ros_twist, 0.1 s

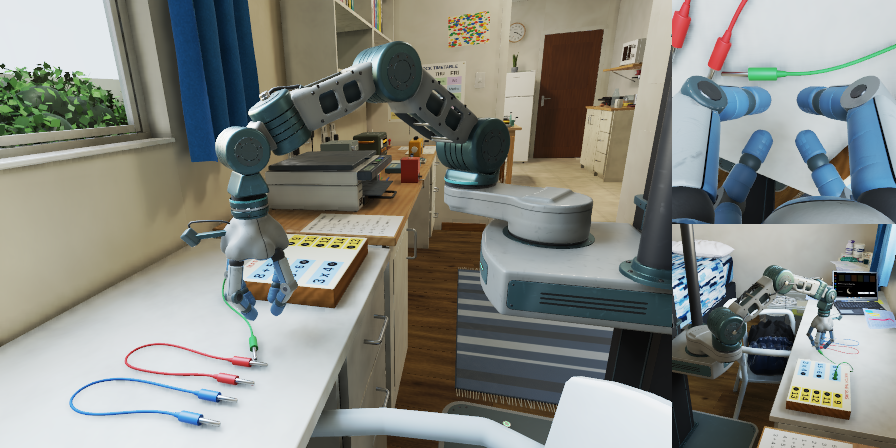R 531 285 819, 0 -1 -100, -17 -98 1, 38, tips 0 -28 157, 28 0 157, 0 29 157, -29 0 157. Base. Camera 198 800 1140, 33 -90 -30, -94 -33 -5

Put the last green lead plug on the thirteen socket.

twist: {linear: {x: 0.010, y: 0.005, z: -0.017}, angular: {x: 0.00, y: 0.00, z: 0.00}}
gripper: {position: 0.036}
thumb: {thumb_x: 0.000, thumb_y: 0.025, thumb_z: 0.000}
index: {index_x: -0.026, index_y: 0.000, index_z: 0.000}
middle: {middle_x: 0.000, middle_y: -0.012, middle_z: 0.006}
ring: {ring_x: 0.021, ring_y: 0.000, ring_z: 0.002}
cmd_vel: {linear: {x: 0.000, y: 0.000}, angular: {z: 0.00}}
